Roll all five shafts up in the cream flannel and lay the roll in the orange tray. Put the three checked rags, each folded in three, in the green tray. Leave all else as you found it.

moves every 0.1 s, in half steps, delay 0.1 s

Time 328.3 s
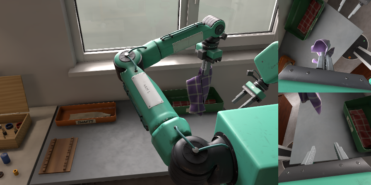C531 R615672488430571490490503599059e725632435 L568622482498600508547508412002e487588439

R471494491507510519500 L499488497501490498500
R463494490507512523500 L499486497500486500500
R460496487507514523500 L499486497500486500500
R460494487507514525497 L499488497501486498500
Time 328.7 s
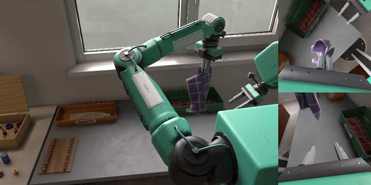C531 R608672487420560500498497600059e727635433 L568620482498600508554508416002e487587439

R460492487508512528500 L497486497501484498500
R462492488509512526500e501524492 L497484497501484498500
R461492485507512525500e497524495 L499484497503484499500e504482495
R461492485506512527500e493532496 L499486497503486499500e502476492
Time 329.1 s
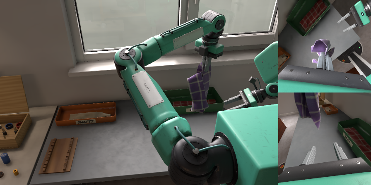C531 R600670485411543511508492599056e728640430 L568617482499600508564507423002e488585438

R462492486506510527500e491540495 L499486497501486498500e504482495
R464494488506510527497e487548494 L497486497501484498500
R462492488506510527500 L499486497501484498500
R462492486505510529500 L499486497501484498500
